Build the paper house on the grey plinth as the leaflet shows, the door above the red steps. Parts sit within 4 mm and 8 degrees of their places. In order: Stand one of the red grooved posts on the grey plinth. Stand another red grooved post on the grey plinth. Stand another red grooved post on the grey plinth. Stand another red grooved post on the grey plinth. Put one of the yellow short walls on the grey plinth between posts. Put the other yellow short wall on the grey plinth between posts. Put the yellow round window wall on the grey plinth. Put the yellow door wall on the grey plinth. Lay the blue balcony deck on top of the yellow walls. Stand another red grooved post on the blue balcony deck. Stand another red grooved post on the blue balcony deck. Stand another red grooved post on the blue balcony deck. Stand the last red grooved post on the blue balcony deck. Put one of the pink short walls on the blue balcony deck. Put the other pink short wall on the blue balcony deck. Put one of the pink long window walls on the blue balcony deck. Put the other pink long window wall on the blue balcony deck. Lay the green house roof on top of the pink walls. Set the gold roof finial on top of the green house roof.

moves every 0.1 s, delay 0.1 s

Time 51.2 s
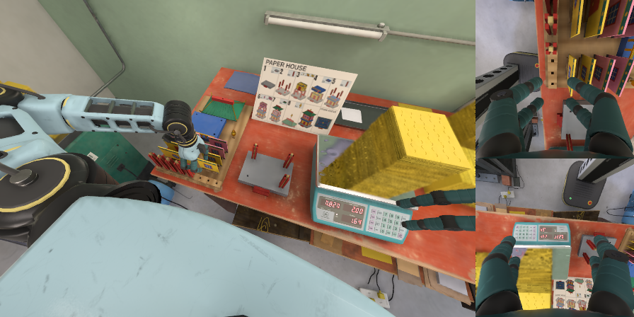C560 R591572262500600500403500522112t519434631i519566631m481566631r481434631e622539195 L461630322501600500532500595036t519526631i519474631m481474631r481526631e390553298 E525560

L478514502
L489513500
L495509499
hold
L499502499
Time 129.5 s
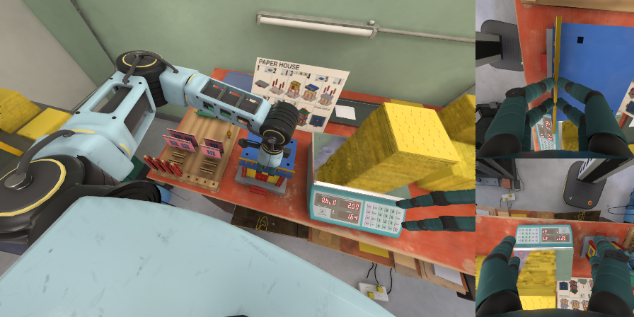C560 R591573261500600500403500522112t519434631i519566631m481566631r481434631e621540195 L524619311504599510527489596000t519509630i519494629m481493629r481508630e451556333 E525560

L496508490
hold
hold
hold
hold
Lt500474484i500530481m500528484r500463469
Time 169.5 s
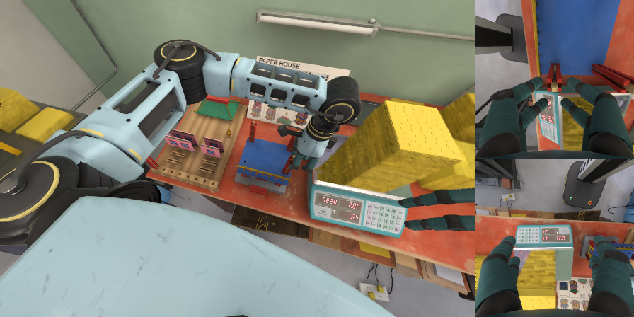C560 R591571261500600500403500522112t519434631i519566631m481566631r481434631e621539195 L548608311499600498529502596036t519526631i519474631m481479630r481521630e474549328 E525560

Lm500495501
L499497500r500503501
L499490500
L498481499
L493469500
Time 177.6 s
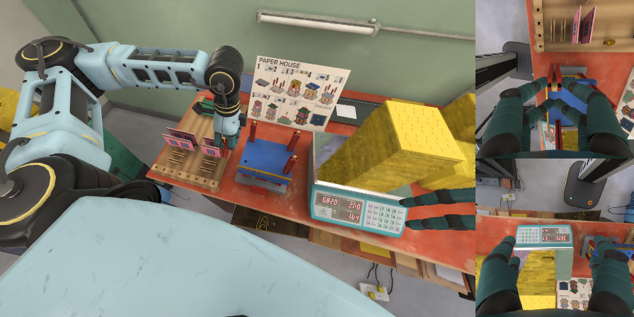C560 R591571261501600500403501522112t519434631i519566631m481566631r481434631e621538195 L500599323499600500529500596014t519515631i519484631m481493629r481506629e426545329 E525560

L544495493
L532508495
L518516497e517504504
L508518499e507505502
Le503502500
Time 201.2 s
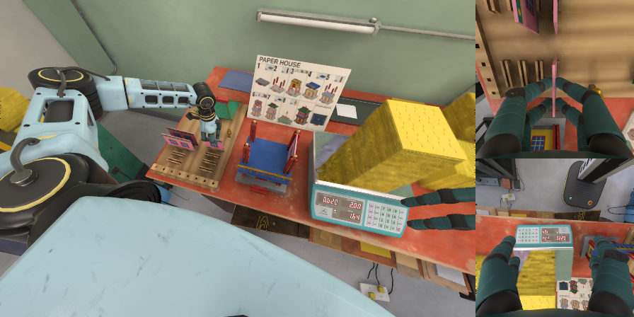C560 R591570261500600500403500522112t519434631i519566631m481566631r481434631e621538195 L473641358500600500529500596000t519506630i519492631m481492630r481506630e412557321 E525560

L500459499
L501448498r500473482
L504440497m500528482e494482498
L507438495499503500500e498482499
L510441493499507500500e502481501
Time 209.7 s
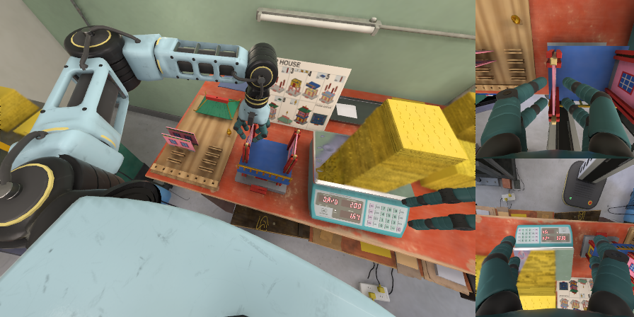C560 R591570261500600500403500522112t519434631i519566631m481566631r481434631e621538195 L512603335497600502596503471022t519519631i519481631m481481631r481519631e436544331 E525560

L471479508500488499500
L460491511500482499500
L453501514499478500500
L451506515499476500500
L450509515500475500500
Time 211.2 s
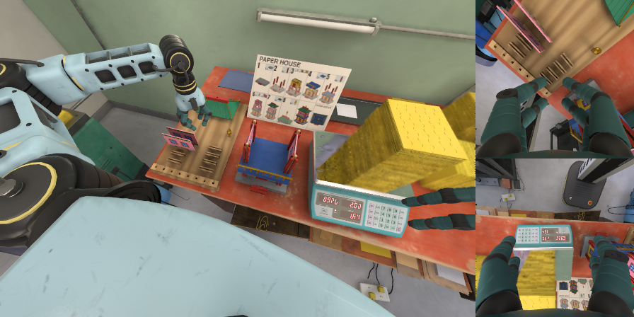C560 R591570261500600500403500522112t519434631i519566631m481566631r481434631e621538195 L461609351499600500582501557022t519519631i519481631m481481631r481519631e397550308 E525560

L454522513500475500500
L454523512500475500500
L455523513500475500500
L455523513501475500500
L456524512501475500500
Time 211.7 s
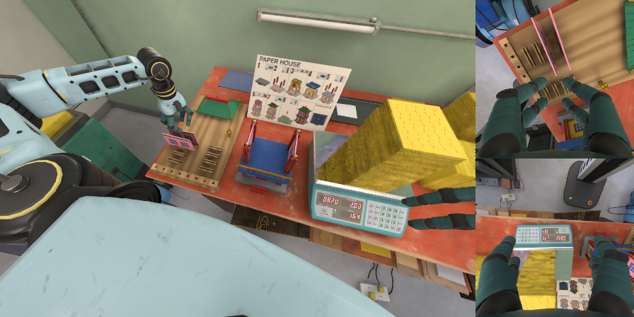C560 R591570262500600500403500522112t519434631i519566631m481566631r481434631e621538195 L445617357500600499561501579022t519519631i519481631m481481631r481519631e392551302 E525560

L458525512501475500500
L461527510500477500500
L470529508500483500500
L479529505501490501500
L489526502
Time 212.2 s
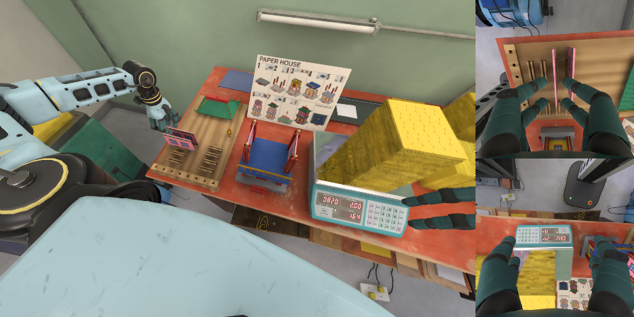C560 R591570262500600500403500522112t519434631i519566631m481566631r481434631e621538195 L429627362501600499533501595022t519519631i519481631m481481631r481519631e390552299 E525560

L495520500
L498513499
hold
L500502499
hold
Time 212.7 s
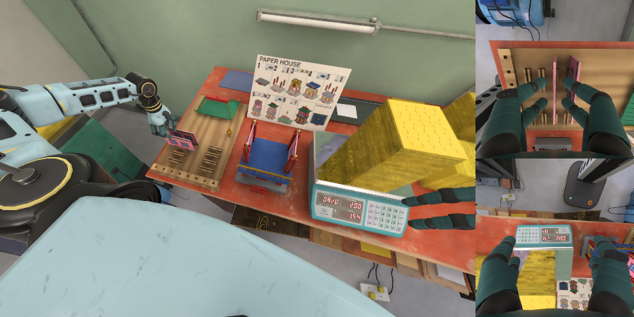C560 R591570262500600500403500522112t519434631i519566631m481566631r481434631e621538195 L426635362500600500529500596022t519519631i519481631m481481631r481519631e391553300 E525560

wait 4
L501499498
hold
L501499499
hold
hold
L500505499t500496500i500505500m500504500r500495500
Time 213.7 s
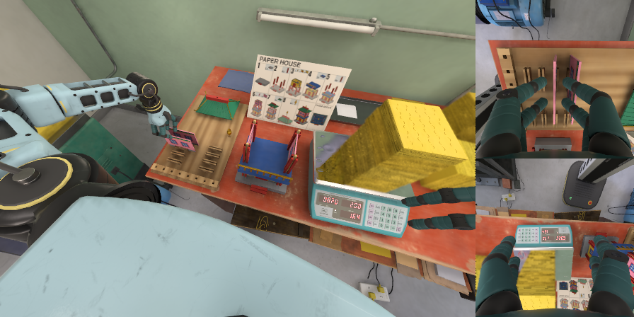C560 R591570262500600500403500522112t519434631i519566631m481566631r481434631e621538195 L426635362500600500529500596022t519519631i519481631m481481631r481519631e391553300 E525560

L500511499
L500515498t500496500i500505500m500504500
L500514499t500496500i500505500m500504500r500495500
L500511499500500499500t500496500i500505500m500504500r500495500
L500508499t500496500i500505500m500504500r500495500
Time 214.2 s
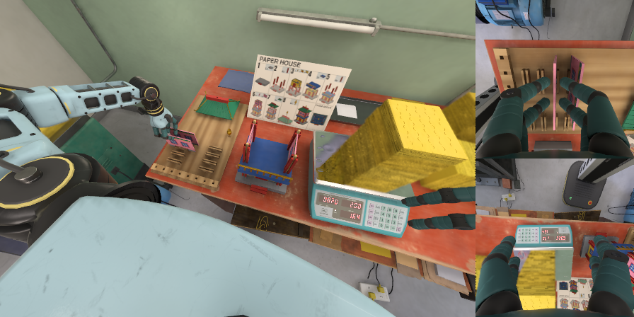C560 R591570262500600500403500522112t519434631i519566631m481566631r481434631e621538195 L426640362500600500529500596011t519514631i519487631m481486631r481513631e392554302 E525560

Lt500496500i500505500m500504500r500495500
L500502499t500496500i500505500m500504500r500495500
Lt500496500i500505500m500504500r500495500
Li500500499m500504500r500501500
Lt500497498i500507497m500504498r500494497
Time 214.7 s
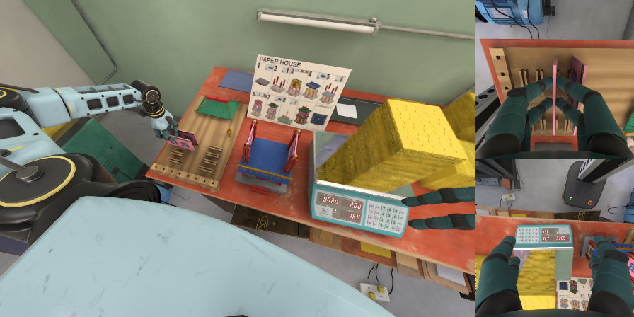C560 R591570262500600500403500522112t519434631i519566631m481566631r481434631e621538195 L426642362501600500529500596001t519508631i519491632m481491631r481509632e392554302 E525560

L500499499t500490495i500519490m500516492r500482491
L500492499t500483490i500529483m500526484r500472483
L500483499t500481489i500531480m500528482r500470480
L501471499
L502461499r500471481
L507451501
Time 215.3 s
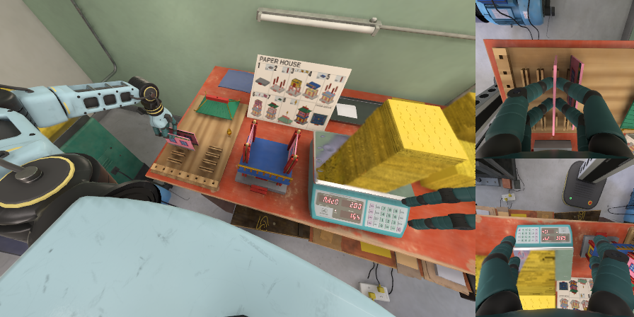C560 R591570261500600500403500522112t519434631i519566631m481566631r481434631e621538195 L426638362500600500529500596000t519507630i519493631m481492630r481506630e391553300 E525560

L513444503t500482490
L523441506
L532442508
L542446511499500501500
L549452512
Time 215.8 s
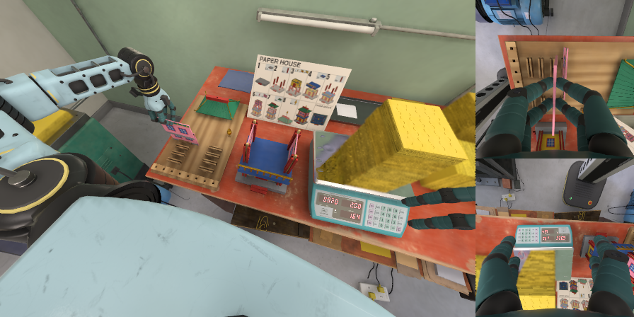C560 R591570262500600500403500522112t519434631i519566631m481566631r481434631e621537195 L434615365501600500529500596000t519507630i519493631m481492630r481506630e392551302 E525560

L555457514
Re500500501 L557460515e534492538
L559462513
L559462511
L560463508500500500500
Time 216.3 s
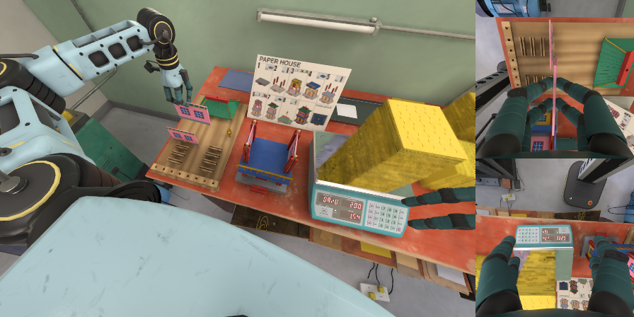C560 R591570261500600500403500522112t519434631i519566631m481566631r481434631e621538195 L456598370500600499529501596000t519507630i519493631m481492630r481506630e405548316 E525560

L561464504499500500500
L562466498
L563468493
L563470487
L562471481
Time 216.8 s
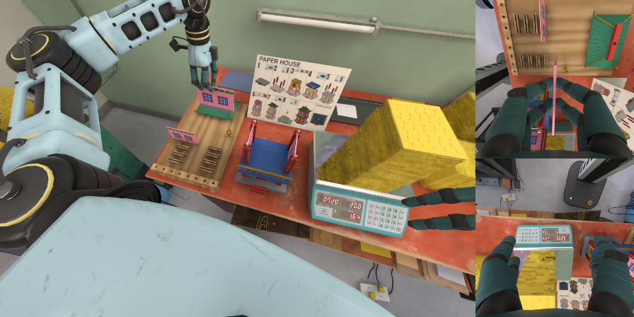C560 R591570261500600500403500522112t519434631i519566631m481566631r481434631e621538195 L480584371499600498529502596000t519507630i519493631m481492630r481506630e423544327 E525560

L560474475500500500500e542484512
L559476470
L557478465
L555480462499500500500
L553482461e540484502
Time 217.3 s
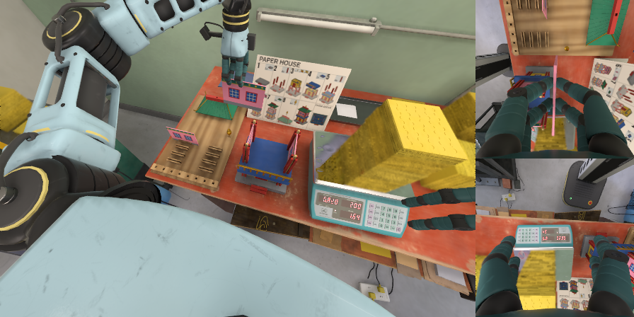C560 R591570261500600500403500522112t519434631i519566631m481566631r481434631e621538195 L504575361499600498528502596000t519507630i519493631m481492630r481506630e439538331 E525560

L551484462e539480499
L547487464
L541491468
L530502475
L520512483
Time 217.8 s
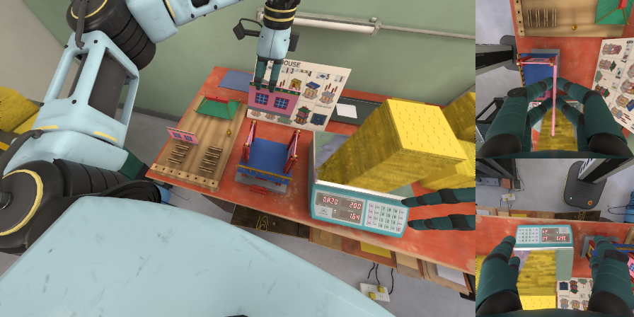C560 R591570261500600500403500522112t519434631i519566631m481566631r481434631e621538195 L523569347498600497529503596000t519507630i519493631m481492630r481506630e453532330 E525560

L510518491
L504517495
L500512498
hold
hold
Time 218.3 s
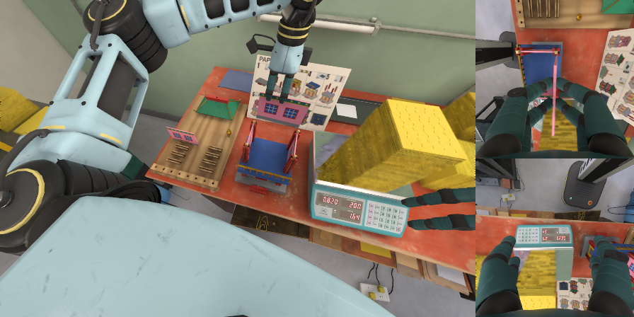C560 R591570261500600500403500522112t519434631i519566631m481566631r481434631e621538195 L528575344498600497529503596000t519507630i519493631m481492630r481506630e454534331 E525560

hold
hold
Lt500483491m500528481
hold
L497500500
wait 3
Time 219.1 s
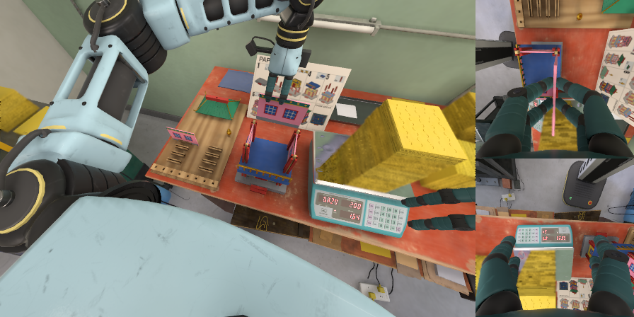C560 R591570261500600500403500522112t519434631i519566631m481566631r481434631e621538195 L527576344499600497529503596000t518507630i519493631m481493630r481506630e454534331 E525560

L498499499
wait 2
L498501499499500500500
L498503499499499500500
L498505499499498500500
L499506499
L499506499
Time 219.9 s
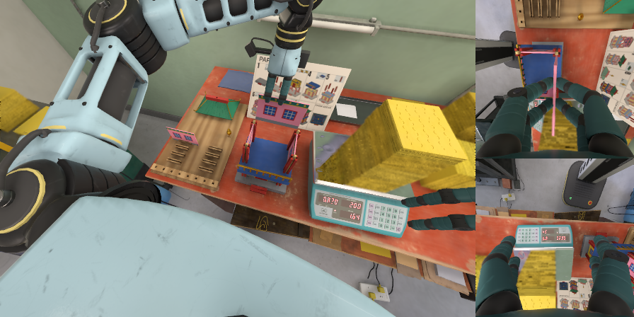C560 R591570261500600500403500522112t519434631i519566631m481566631r481434631e621538195 L527577344499600496527504596000t518507630i519493631m481493630r481506630e454535331 E525560

L499507499
L499507499
L499507499
L498506499
L498506499
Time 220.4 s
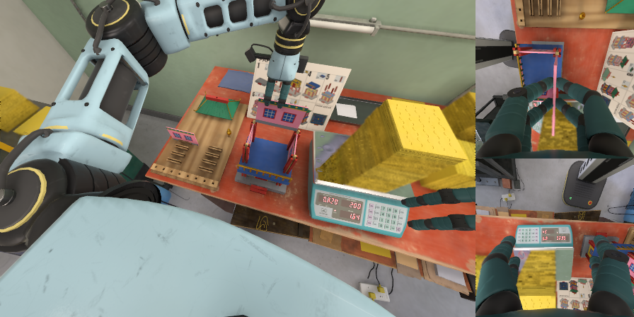C560 R591570261500600500403500522112t519434631i519566631m481566631r481434631e621538195 L527580344499600496527504596000t518507630i519493631m481493630r481506630e453536331 E525560

L498507500
L498507500
L499506500
L499503499
hold
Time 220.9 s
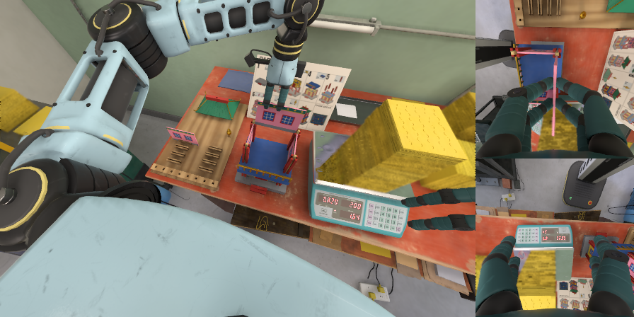C560 R591570261500600500403500522112t519434631i519566631m481566631r481434631e621538195 L527582344499600496527504596000t518507630i519493631m481493630r481506630e453538332 E525560

hold
hold
L498507499
L498515499
L498526499
L499533499
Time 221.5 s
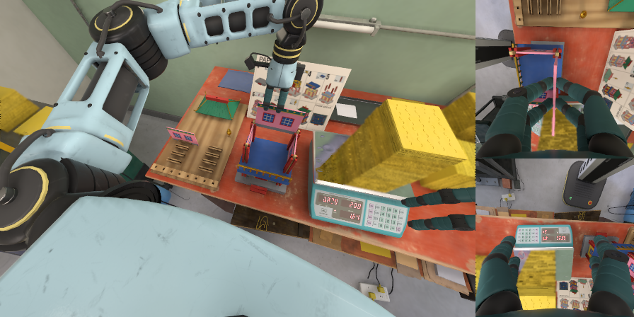C560 R591570261500600500403500522112t519434631i519566631m481566631r481434631e621538195 L527585344499600496527504596000t518507630i519493631m481493630r481506630e453539332 E525560

L499538500
L498539500
L498536499500500499500
L498530499
L498524499
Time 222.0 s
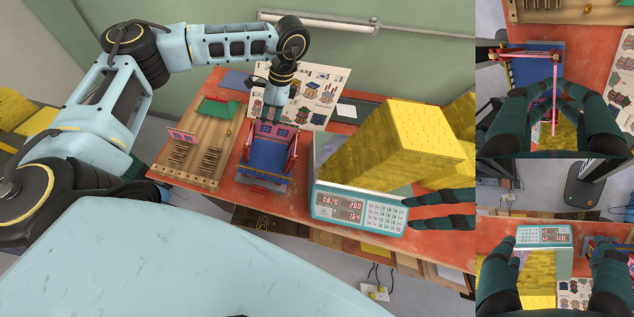C560 R591570261500600500403500522112t519434631i519566631m481566631r481434631e621538195 L527600344499600496527505596000t518507630i519493631m481493630r481506630e452546333 E525560

L499517499
L499510499
hold
hold
hold
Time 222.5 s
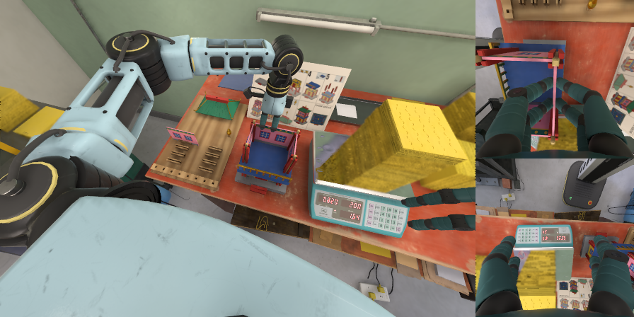C560 R591570261500600500403500522112t519434631i519566631m481566631r481434631e621538195 L527605344499600496527504596000t518507630i519493631m481493630r481506630e452548333 E525560

hold
Lt500491496i500516492m500516492r500485492
Lt500499500i500499500m500499500r500499500
Lt500502500i500498500m500498500r500502500
Lt500504500i500496500m500496500r500504500
Lt500510500i500490500m500491500r500511500
Lt500511500i500489499m500490500r500512500
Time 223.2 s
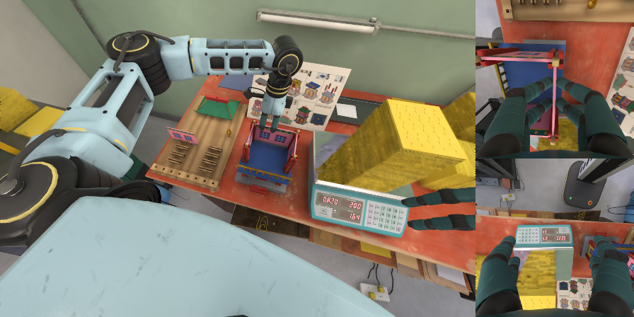C560 R591570261500600500403500522112t519434631i519566631m481566631r481434631e621538195 L527606344499600496527504596008t518512630i519488631m481488631r481511631e452548333 E525560

Lt500507500i500492499m500493500r500508500
Lt500503501i500497500
L499495499
L499488499
L497478500
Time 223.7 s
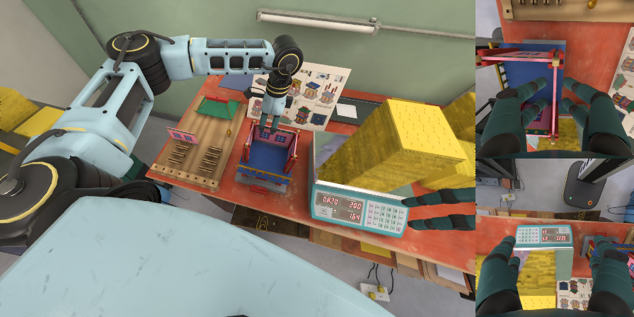C560 R591570261500600500403500522112t519434631i519566631m481566631r481434631e621538195 L527604344499600496527504596022t518519631i519481631m481481631r481519631e452547333 E525560

L494467501
L483464504
L467467508
L451479513
L440493516500500500500e449498494
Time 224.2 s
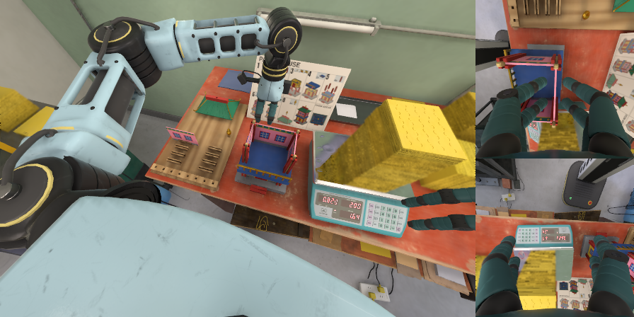C560 R591570261500600500403500522112t519434631i519566631m481566631r481434631e621538195 L519593346500600496527504596022t518519631i519481631m481481631r481519631e444543332 E525560

L434506517e444501490
L432513518e445505487
L432517518501501501500
L433519518
L434521517
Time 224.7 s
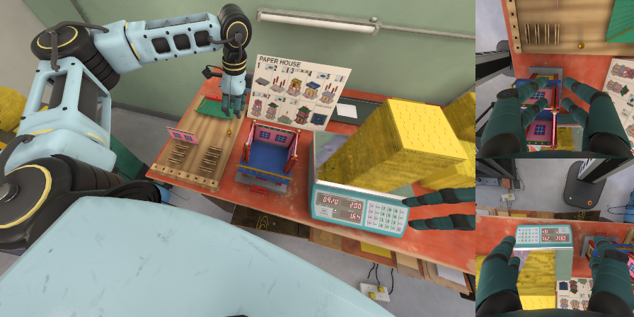C560 R591569261500600500403500522112t519434631i519566631m481566631r481434631e621538195 L494597354500600497527503596022t518519631i519481631m481481631r481519631e422544327 E525560

L434522517
L434524516501500500500
L435526516
L436527516
L437529516
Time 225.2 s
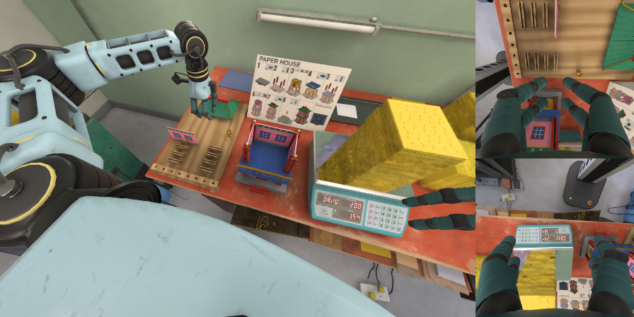C560 R591569261500600500403500522112t519434631i519566631m481566631r481434631e621538195 L468606361500600498528502596022t518519631i519481631m481481631r481519631e406549317 E525560

L438530516501501500500
L438531516
L439531516
L441531515502500501500
L445531514
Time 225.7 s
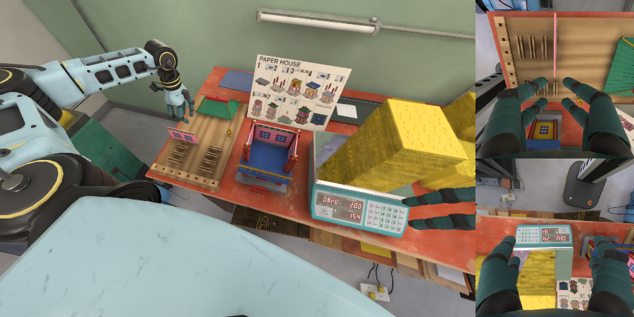C560 R591569261500600500403500522112t519434631i519566631m481566631r481434631e621538195 L446618367501600498529502596022t518519631i519481631m481481631r481519631e398551310 E525560

L452530512
L462529509
L474529506
L485527503
L493523501
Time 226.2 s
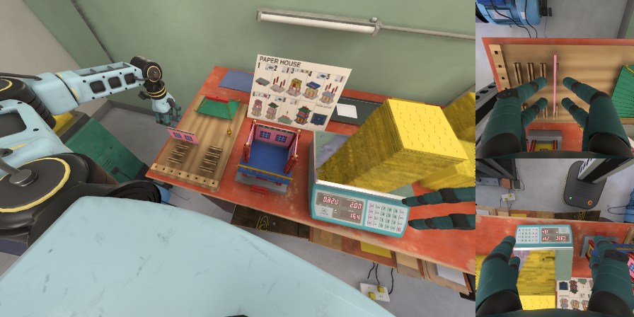C560 R591569262500600500403500522112t519434631i519566631m481566631r481434631e621538195 L430631372500600499528501596022t518519631i519481631m481481631r481519631e396554307 E525560

L497516499501500500500
L499509499
hold
hold
hold
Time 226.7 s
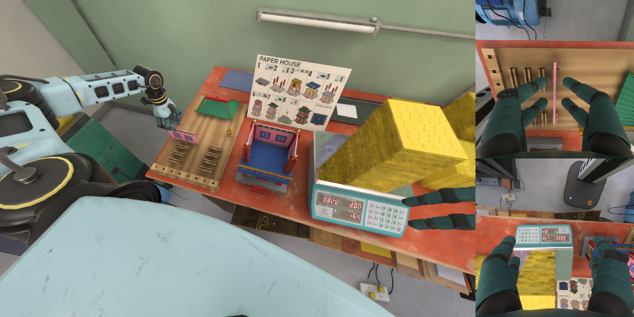C560 R591569261500600500403500522112t519434631i519566631m481566631r481434631e621538195 L429635372500600500529500596022t518519631i519481631m481481631r481519631e396554307 E525560

hold
hold
L501499499
L502499499
hold
hold
L501499498
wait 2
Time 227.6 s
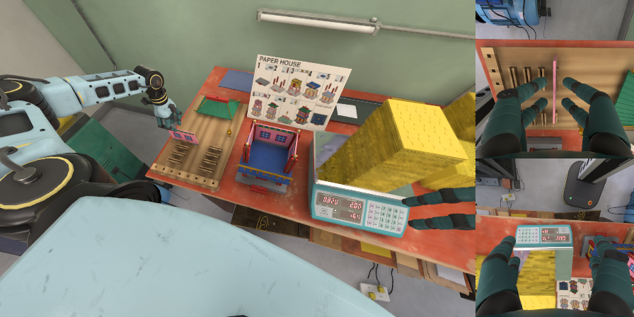C560 R591569261500600500403500522112t519434631i519566631m481566631r481434631e621538195 L429635372500600500528500596022t518519631i519481631m481481631r481519631e396554308 E525560

L500499499
L500500499t500494500i500505500m500504501r500495500
L500505499
L500511499t500494500i500506500m500504500
L499514499t500494500i500506500m500505500r500495500
L499514499t500494500i500505500m500506500r500495500
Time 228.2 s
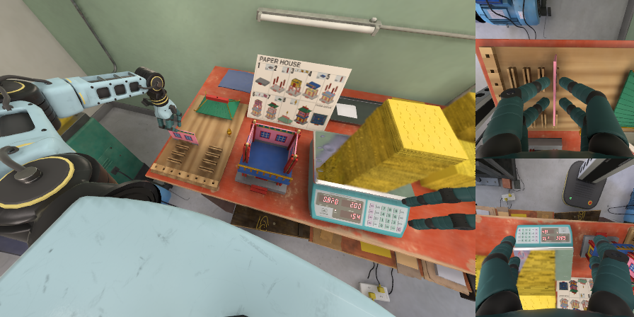C560 R591569262500600500403500522112t519434631i519566631m481566631r481434631e621538195 L430638372500600500529500596009t518512631i519487631m481485631r481514631e397555308 E525560

L499511499t500494500i500506500r500495500
L500508498t500494500i500506500m500505500r500495500e503498503
Lt500499500i500503500m500506500r500495500
L500503499i500500499m500506500r500495500
L500502499t500494498i500508497m500506498r500496498
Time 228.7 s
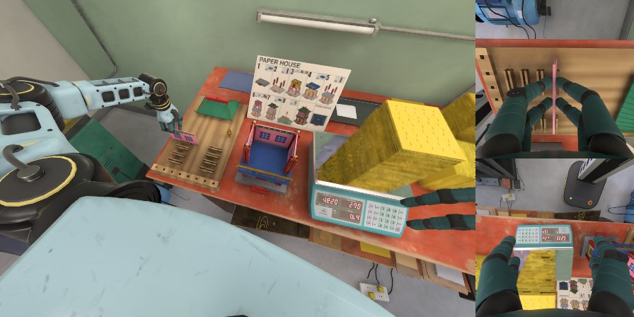C560 R591571262500600500403500522112t519434631i519566631m481566631r481434631e621538195 L429642372500600500529500596001t518508632i519491632m481491632r481508631e398556309 E525560

Lt500485493i500519490m500516491r500484491
Lt500479489i500529483m500527483r500474484
L500499499t500478487i500532480m500530480r500472481
L500492499
L500483499r500473482
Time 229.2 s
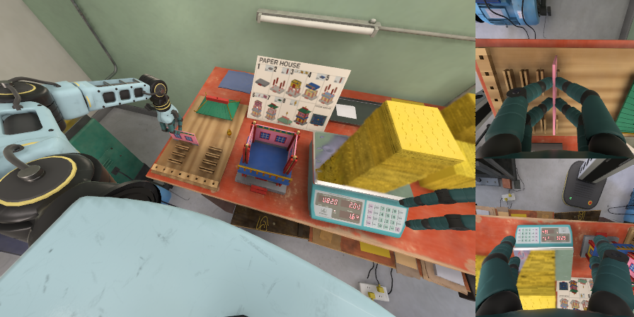C560 R591571261500600500403500522112t519434631i519566631m481566631r481434631e621538195 L429642372500600500529500596000t518506631i519492631m481492631r481506630e398556309 E525560

L500471499
L500461499
L500449498
L502440497
L507435495
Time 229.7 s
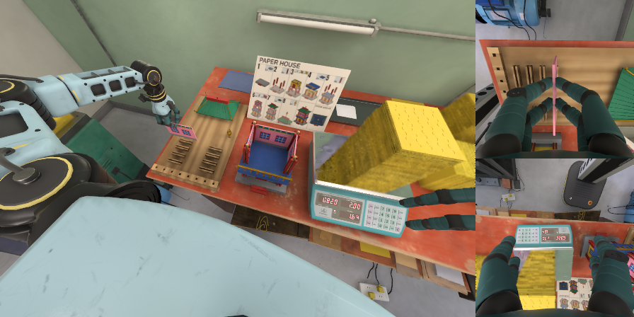C560 R591571261500600500403500522112t519434631i519566631m481566631r481434631e621538195 L430627371500600500528500596000t518506631i519492631m481492631r481506630e395553305 E525560

L513433491
L523436486
L531440481
L539447477
L546454473
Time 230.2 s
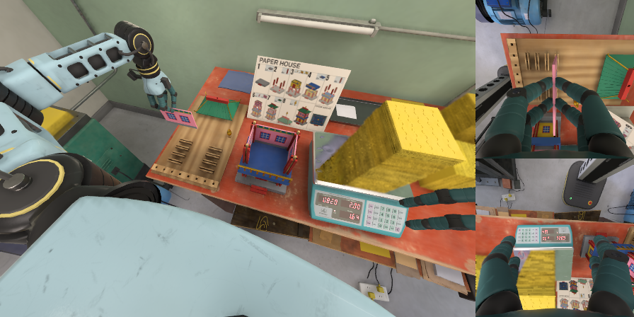C560 R591571262500600500403500522112t519434631i519566631m481566631r481434631e621538195 L439602367500600501528499596000t518506631i519492631m481492631r481506630e394550304 E525560

L551460470498501501500
L554465468
Re499500500 L556467467e518491521
L557470466498500500500e522488523
L557471466
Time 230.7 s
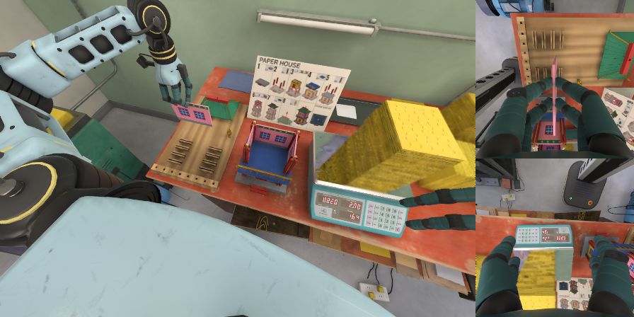C560 R591570262500600500403500522112t519434631i519566631m481566631r481434631e621538195 L460587355499600500529501596000t518506631i519492631m481492631r481506630e399546311 E525560

L557473465
L558474465
L559476465
L559478464498500500500
L560480464e547482525
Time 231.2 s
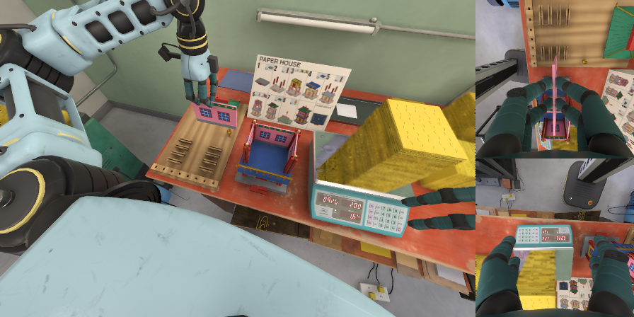C560 R591570261500600500403500522112t519434631i519566631m481566631r481434631e621537195 L482577342499600499529502596000t518506631i519492631m481492631r481506630e412541321 E525560

L561482464e550480522
L561484464
L559485464
L557487465
L552489468499500499500
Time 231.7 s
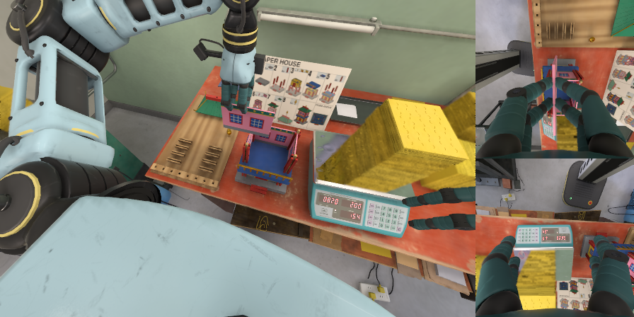C560 R591569261500600500403500522112t519434631i519566631m481566631r481434631e621537195 L506570328498600498529503596000t518506631i519492631m481492631r481506630e432533328 E525560

L546494471
L535504478
L524514484499500499500i500531480m500530479
L513519491
L505518495
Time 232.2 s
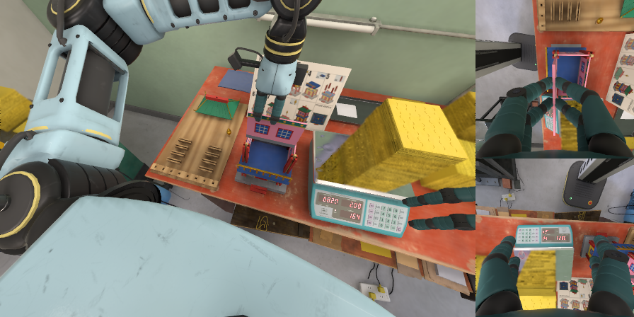C560 R591569261500600500403500522112t519434631i519566631m481566631r481434631e620537195 L519572320498600497529504596000t518506631i519492631m481493631r481506630e445531330 E525560

L501512498
hold
hold
hold
hold
hold
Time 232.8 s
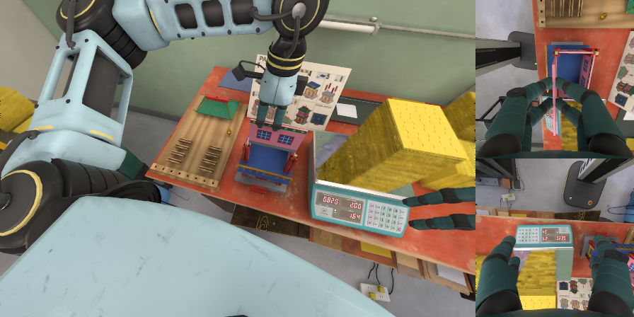C560 R591569261500600500403500522112t519434631i519566631m481566631r481434631e621537195 L520575320499600497529504596000t518506631i519492631m481493631r481506630e446532331 E525560

hold
L497500500
hold
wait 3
L499501499499501500500
L499503500
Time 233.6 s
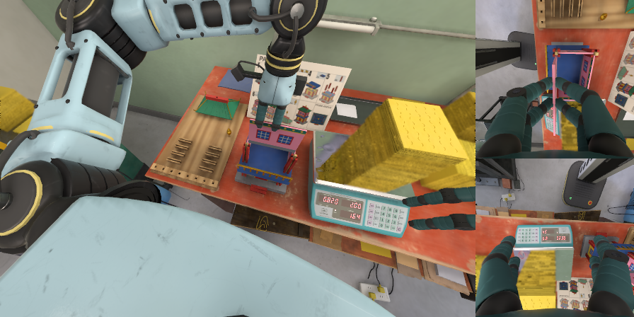C560 R591569261500600500403500522112t519434631i519566631m481566631r481434631e621537195 L520575320499600496529504596000t518506631i519492631m481493631r481506630e445533331 E525560

L499505500498501500500
L499506500499501500500
L499506500
L498507499
L498507499
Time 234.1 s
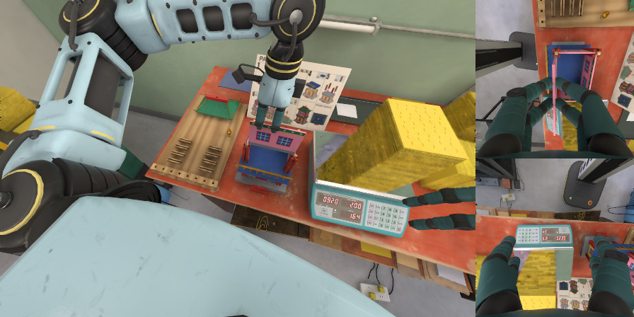C560 R591569261500600500403500522112t519434631i519566631m481566631r481434631e621537195 L520578320498600495530505595000t518506631i519492631m481493631r481506630e445534331 E525560

L498507499
L499506499
L499506499t500480489
L499507499
L499507499
